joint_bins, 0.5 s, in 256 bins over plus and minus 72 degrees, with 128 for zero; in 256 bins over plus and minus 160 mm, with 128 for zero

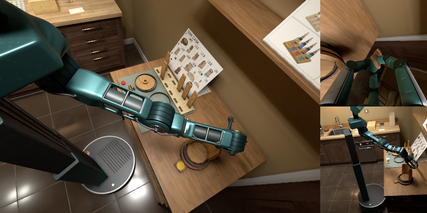R joints 62 69 27 28 -87 25, 473 -599 250, 42 -57 -71, -24 -82 51, 3, tips 0 -7 151, 15 9 152, -5 3 151. Torso joints 812. Base. Camera 34 -405 925, 43 26 -86, 68 -72 12

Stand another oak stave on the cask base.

142 124 137 157 128 177 44 128 128 128 128 128 128 128 128 128 128 128 128 128
